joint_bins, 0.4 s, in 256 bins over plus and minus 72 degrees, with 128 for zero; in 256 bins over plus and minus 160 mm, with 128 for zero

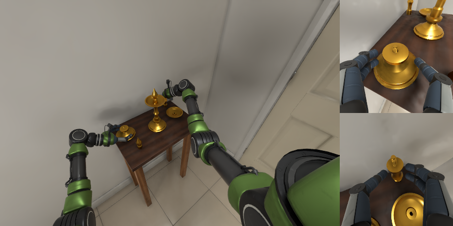R joints 12 49 57 51 -75 61, 883 -291 901, 74 -1 -67, -1 -100 0, 39, tips 0 -28 146, 12 27 147, -12 27 146. L joints 0 29 75 66 -99 26, 718 29 835, 59 -66 -47, -78 -62 -11, 79, tips 0 49 146, 12 -47 147, -12 -47 147. Torso joints 466. Base. Camera 114 -30 1478, 69 -26 -67, -36 -93 0

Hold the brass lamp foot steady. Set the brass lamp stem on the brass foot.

128 129 125 128 129 126 25 128 137 127 128 120 128 128 120 128 128 128 126 128 129 126 160 128 128 128 128 128 128 128 128 128 128 128 128 128
